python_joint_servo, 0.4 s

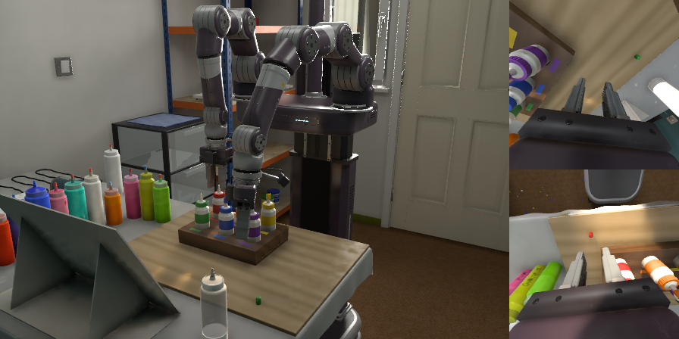R joints -8 28 48 112 -2 -11 2, 300 -154 120, 4 1 -100, -15 99 1, 32. L joints -6 53 27 66 1 27 -53, 553 134 129, 11 -2 -99, 85 52 9, 34. Torso joints 808. Base. Camera 1358 728 597, -78 -54 -30, -57 82 -1
right.servo_j([-0.141, 0.482, 0.846, 1.963, -0.034, -0.196, 0.028])
right.gripper.move(0.032)
left.servo_j([-0.108, 0.931, 0.468, 1.159, 0.016, 0.465, -0.927])
left.gripper.move(0.034)
torso.move(0.808)
base.move(0.000, 0.000, 0.000)

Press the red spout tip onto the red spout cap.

right.servo_j([-0.122, 0.696, 0.890, 1.790, 0.000, -0.231, 0.001])
left.servo_j([0.060, 1.296, 0.282, 0.791, -0.002, 0.597, -0.237])
